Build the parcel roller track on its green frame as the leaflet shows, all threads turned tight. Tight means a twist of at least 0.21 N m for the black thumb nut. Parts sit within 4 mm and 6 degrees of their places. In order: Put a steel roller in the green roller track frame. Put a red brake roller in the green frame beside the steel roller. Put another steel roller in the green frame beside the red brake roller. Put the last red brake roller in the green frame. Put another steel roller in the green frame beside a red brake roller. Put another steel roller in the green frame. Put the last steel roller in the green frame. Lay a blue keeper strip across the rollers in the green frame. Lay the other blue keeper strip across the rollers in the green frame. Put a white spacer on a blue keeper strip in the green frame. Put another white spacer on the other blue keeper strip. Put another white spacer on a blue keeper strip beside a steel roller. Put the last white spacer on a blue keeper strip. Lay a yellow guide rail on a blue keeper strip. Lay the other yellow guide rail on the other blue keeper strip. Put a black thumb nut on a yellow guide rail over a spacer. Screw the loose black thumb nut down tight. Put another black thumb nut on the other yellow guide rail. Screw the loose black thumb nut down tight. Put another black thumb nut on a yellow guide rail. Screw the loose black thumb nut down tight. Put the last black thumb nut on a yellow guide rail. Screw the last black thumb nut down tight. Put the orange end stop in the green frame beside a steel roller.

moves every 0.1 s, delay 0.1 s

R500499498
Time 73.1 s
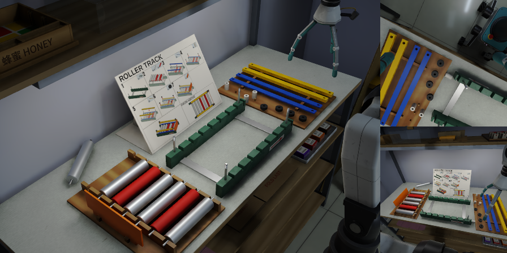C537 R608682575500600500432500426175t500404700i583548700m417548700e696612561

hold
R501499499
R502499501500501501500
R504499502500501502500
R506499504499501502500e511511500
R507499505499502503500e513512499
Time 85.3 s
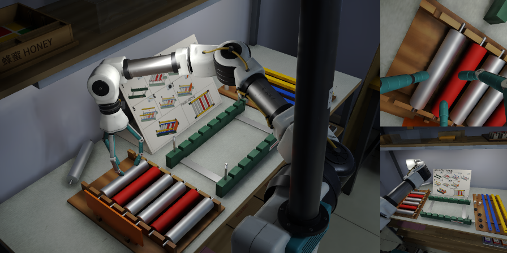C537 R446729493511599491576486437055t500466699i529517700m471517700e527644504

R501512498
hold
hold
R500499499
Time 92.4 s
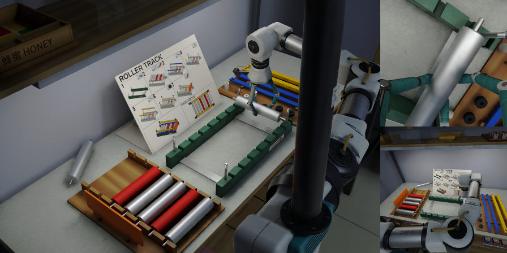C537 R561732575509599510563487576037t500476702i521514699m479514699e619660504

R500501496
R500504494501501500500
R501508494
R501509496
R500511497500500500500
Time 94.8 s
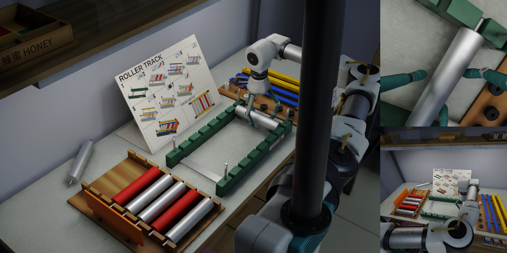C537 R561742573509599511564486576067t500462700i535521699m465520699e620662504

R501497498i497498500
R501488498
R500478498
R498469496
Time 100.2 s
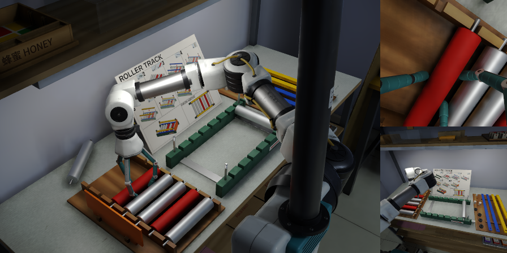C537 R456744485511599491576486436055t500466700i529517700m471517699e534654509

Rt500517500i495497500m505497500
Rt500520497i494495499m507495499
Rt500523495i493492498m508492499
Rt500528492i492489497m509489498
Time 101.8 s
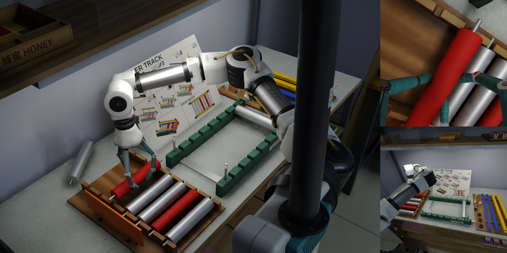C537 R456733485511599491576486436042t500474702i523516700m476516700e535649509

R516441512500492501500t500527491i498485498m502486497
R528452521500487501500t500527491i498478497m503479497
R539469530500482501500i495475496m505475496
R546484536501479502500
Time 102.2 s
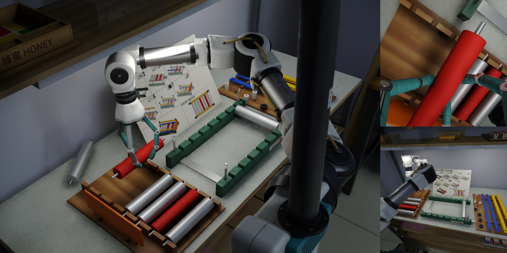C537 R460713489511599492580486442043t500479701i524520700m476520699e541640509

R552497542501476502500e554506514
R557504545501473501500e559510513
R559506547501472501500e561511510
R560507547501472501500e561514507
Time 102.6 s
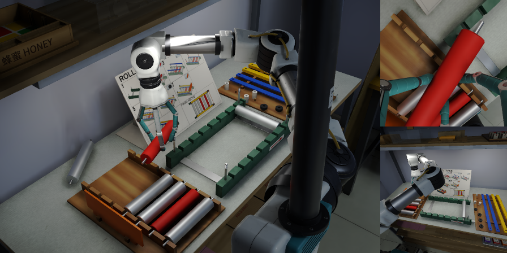C537 R477710503510599495593489465042t500476701i524517700m476516699e559641513

R559506548501472501500e560515504
R560506547501471500500e558514500
R559506547501471500500e555513497
R560507547501471499500
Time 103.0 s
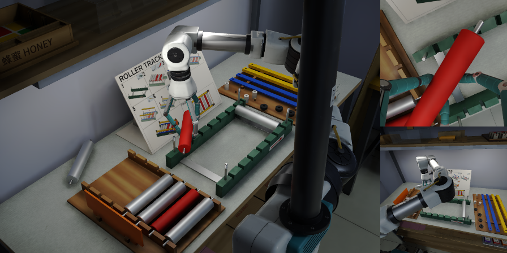C537 R497713519509600499600491497042t500476701i524517700m476516699e580645515

R559507547501472499500
R560506547501472499500
R560506547501472499500
R560506547501471499500
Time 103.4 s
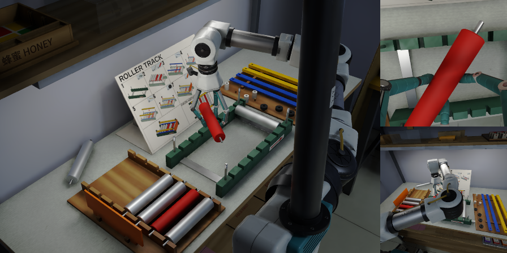C537 R518716536509600503595490530042t500476701i524517700m476516699e598651512

R558507546502472498500
R556507544502473498500
R550507540502476498500
R543508534501479498500
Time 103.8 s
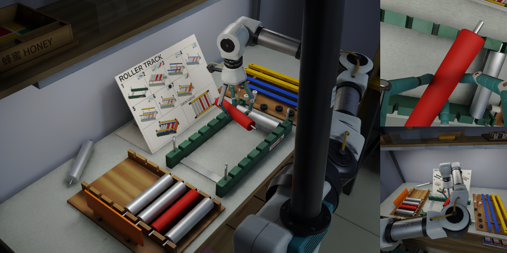C537 R538720552509599507580489558042t500476701i524517700m476516699e612656508

R534516526501483498500
R525524519501488499500
R515527510501493499500
R507523504
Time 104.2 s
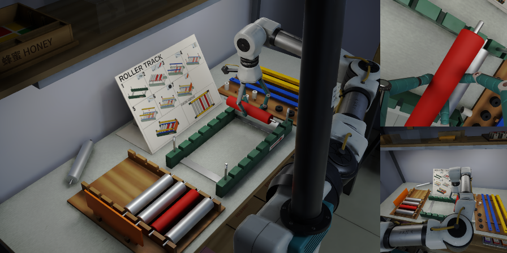C537 R551725563509599510566487574042t500476701i524517700m476516699e618660505

R502514500
hold
hold
hold
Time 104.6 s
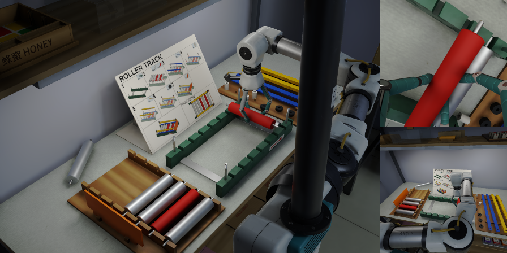C537 R553732564509599511564486576042t500476701i524517700m476516699e619661504

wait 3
R499496498
hold
hold
R498498495501498501500
R496499493
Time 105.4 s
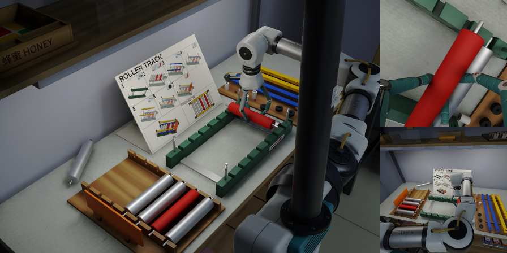C537 R552732564509599511564486576042t500476701i524517700m476516699e619661504

R497500493501498502500
R498501496
R500503498
R500506498
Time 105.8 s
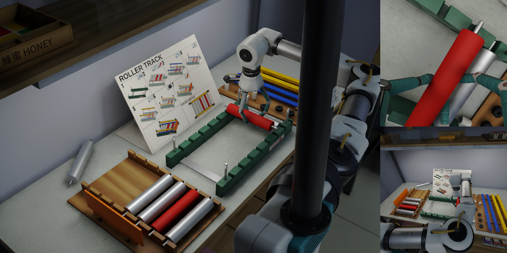C537 R551733563507599512563486577042t500476701i524517700m476516699e620662504

R500510498
R500514498
R500515498
R500515498
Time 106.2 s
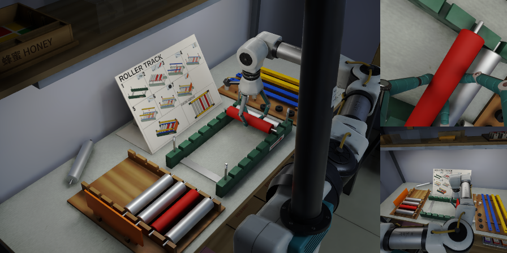C537 R551736563507599512563487577042t500476701i524517700m476516699e620662504

R500510498
hold
Rt500514496i499493499m502494500
Rt500521494i499489499m503491500
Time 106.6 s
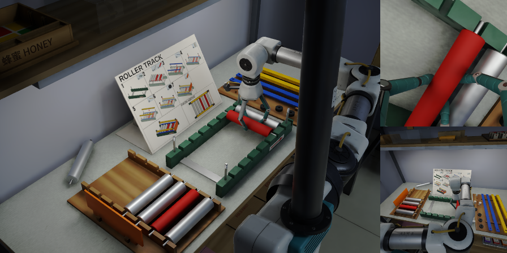C537 R551741563507599512563487577042t500476701i523517700m476517699e620663504

Rt500526492i499485498m505488500
Rt500527491i498480497m506483498
R500498498t500514496i497492499m503492499
Rt500499500i499500500m499500499
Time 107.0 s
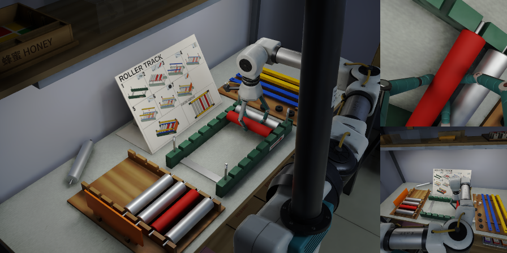C537 R551741563507599512563487577042t500477701i524518700m476518701e620663504

Rt500498500i501501500m498500499
Rt500498500i502500500m498500500
Rt500499500i503500500m498500500
Rt500498500i503501500m497501500
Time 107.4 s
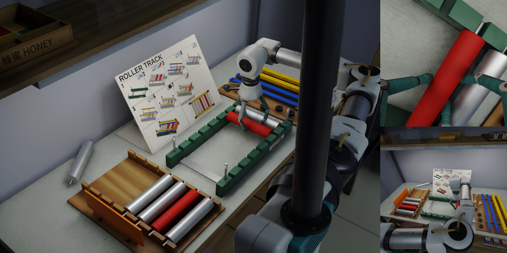C537 R551741563507599512563487577047t500474701i524520700m475519700e620663504

Rt500489499i509502499m491502499
Rt500487498i513502499m487503499
Rt500492498i509500499m492501499
Rt500499499i503499500m499499500
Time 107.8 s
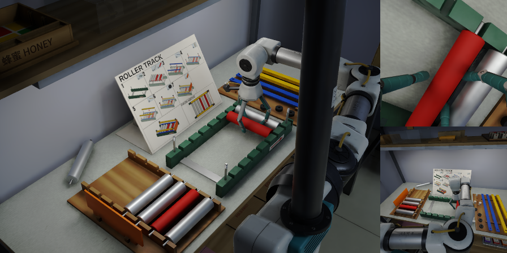C537 R551741563507599512563487577065t500464700i533522700m466521700e620663504

Rm503498500
Rm504497500
R500493499t500501500
R500484499
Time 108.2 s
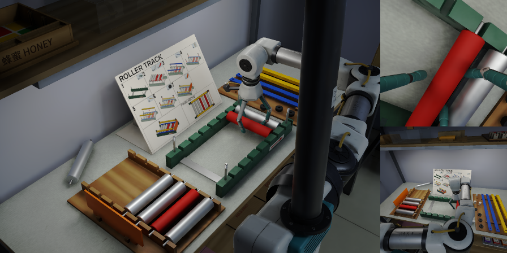C537 R551741563507599512563487577068t500462699i537522700m465521700e620663504

R499469498500499500500m502498500
R499454495i499499500
R495446488500496499500i498498500
R490445478499492499500i497498500m501500500e499490500
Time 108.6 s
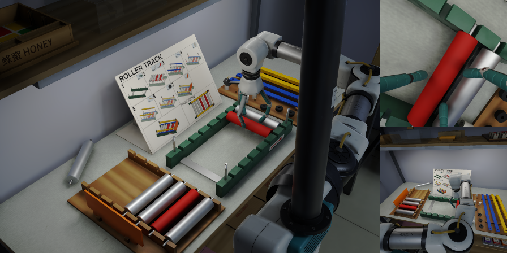C537 R551733563507599512562487577065t500463699i536521700m467519700e620662504

R484454465499486499500i496498500
R478466453499482500500
R474480444499478500500
R470489438498476500500
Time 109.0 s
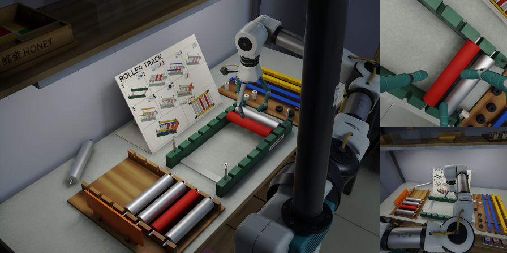C537 R546718553506599512551487585062t500463699i533519700m468519700e620659503

R468494433498474499500
R467495431498473500500
R467496430498472500500
R467497430498472500500
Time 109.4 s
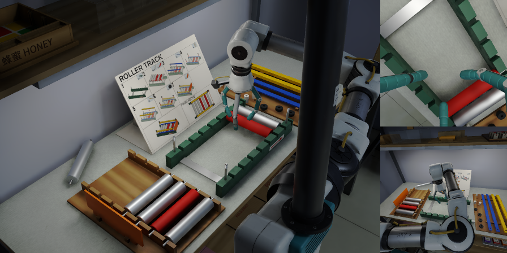C537 R535715532502599512524488596061t500463699i532519700m468519700e619659504

R467497430499472500500
R467496430499472500500
R467496430499472500500
R467496430499472501500
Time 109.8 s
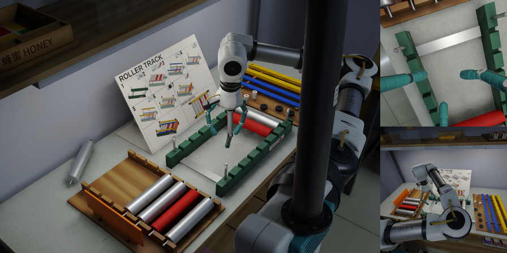C537 R523714509499599512492488599061t500463699i532519700m468519700e611656508

R467497430500473501500
R467497430500473501500
R467497431500473500500
R468497432500473500500e446452499
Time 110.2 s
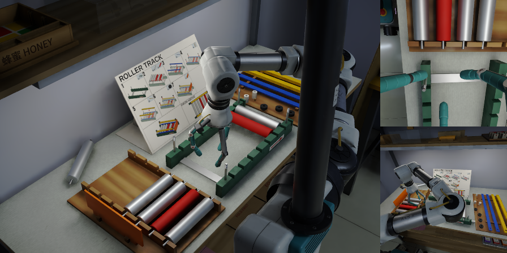C537 R512713486495599511461488591061t500463699i532519700m468519700e595653513

R470499436501474500500e448451497
R472502439501476501500e449453493
R476511445501479501500
R481526457501483501500
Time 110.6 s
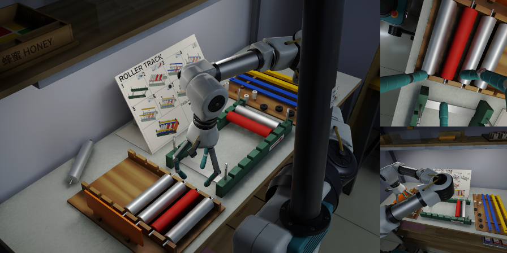C537 R501713465492599510435487575061t500463699i532519700m468519700e574639514

R487537471500488501500
R493543483
R497540491
R499532496500499500500
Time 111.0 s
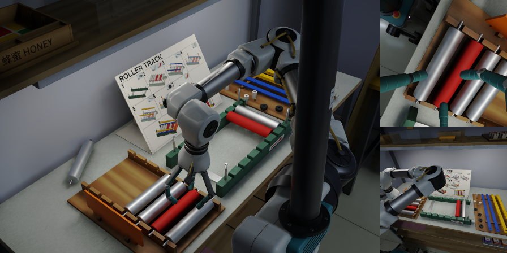C537 R495724454490599510424486564061t500463699i532519700m468519700e559640513

R500522498e497511502
Re502504502
hold
hold
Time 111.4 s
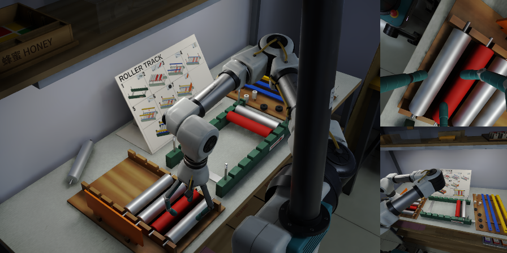C537 R495733453490599509424486563061t500463699i532519700m468519700e556644514

R500499498
hold
R499500498t500503500i498498500m502499500
R499506499t500508499i489494498m511494498
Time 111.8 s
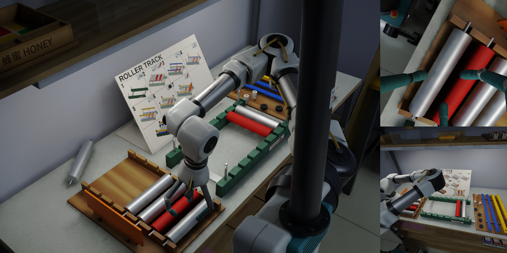C537 R495733453490599509424486563061t500463699i532519700m468519700e556644514

R498513499499500501500t500502500i498499500m502499500
R499519499
R499521499
R500520499500501500500
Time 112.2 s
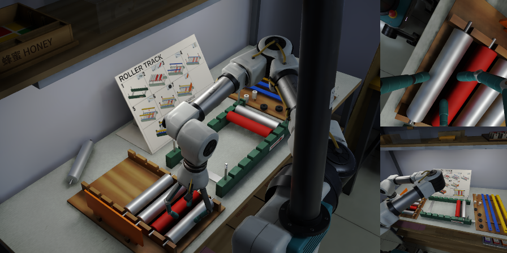C537 R494737453489599509424486563053t500467699i528517700m472516699e556646514

R500517499
R500510499
hold
hold
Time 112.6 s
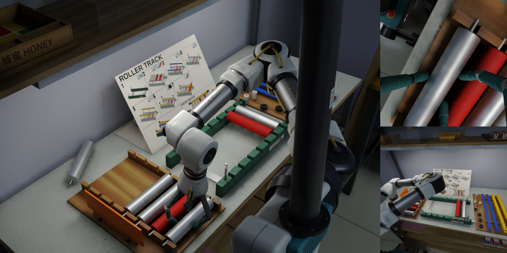C537 R494743453489599508424486564055t500466699i529517700m471517700e554650514

hold
hold
hold
R500500499
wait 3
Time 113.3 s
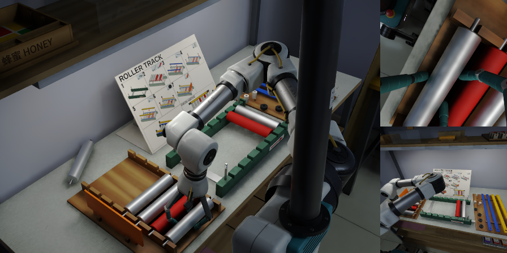C537 R494744453489599508424486564055t500466699i530517700m471517700e554650514

Rt500512500i494496500m508495500
Rt500516500i490494499m513492499
Rt500515501i493496500m507496500
R500499499t500517499i496497499m504496499
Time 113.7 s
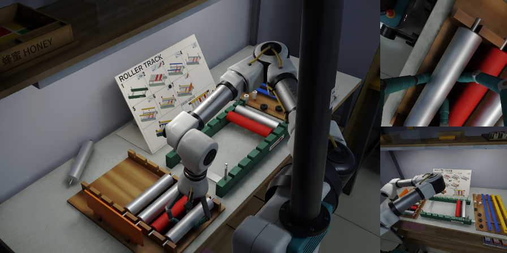C537 R494744453489599508424486564042t500471701i523514700m479514700e554650514

Rt500521496i498496499m500495499
Rt500526493i499494499m498493499
Rt500528492i500492499m496492499
Rt500527491i501490499m495490498
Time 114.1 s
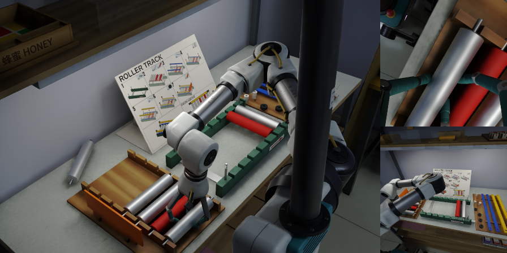C537 R494744453489599508424486564039t500476702i522516700m478516700e554650515

Rt500527491i502488499m495487498
hold
hold
R499488499
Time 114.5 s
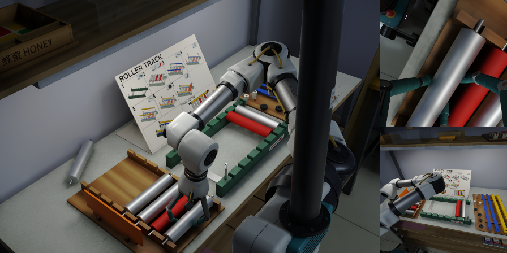C537 R494744453489599508424486564039t500479701i523515700m475515699e554650515

R499477499
R499459499t500508498i500497500m503497501e514478499
R500445499t500511497i499494499m506495501e517471496
R500435498t500516495i499491498m508492500
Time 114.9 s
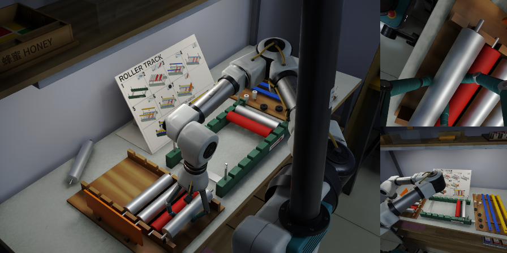C537 R494736453489599508424486564041t500479701i524517700m475517700e556647514

R501432500t500521494i498488498m509487499
R504436506500503499500t500525492i497485498m509484497
R509443515499507499500t500527491i496483497m508481495
R515457528499514499500e545494501
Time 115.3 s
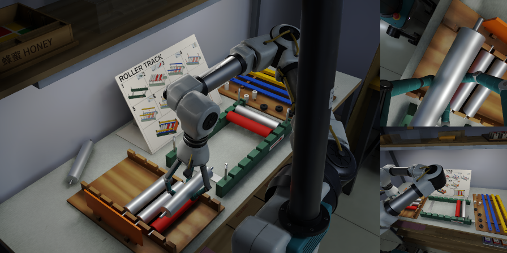C537 R495715455489599509425486565037t500481701i524516700m479516701e561637513

R520473540499519499500e554504503
R524490550499523499500e559514503
R527502556499526499500t500483505i501510502m490514503
R529510560499528499500t500472507i502518503m484523504
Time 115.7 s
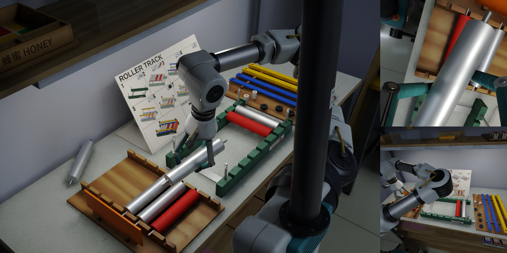C537 R501706469492599509441488580015t500497695i522505698m484503697e577636513

R530513563499529499500t500472507i503523503m484525503
R531513564499529499500t500481503i503513501m492509500
R532515565500529499500t500502500i501496500m502494499
R531515565501530499500t500515497i499487499m507487499
